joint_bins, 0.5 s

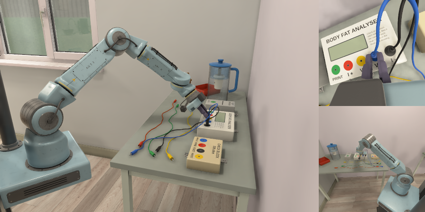R joints -13 50 -31 87 -41 29 78, 703 -176 863, 35 -61 -71, -87 -50 1, 11. Torso joints 426. Base. Camera -16 -880 1268, 51 78 -35, 84 -55 0

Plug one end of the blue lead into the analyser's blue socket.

127 137 125 128 130 121 136 1 128 128 128 128
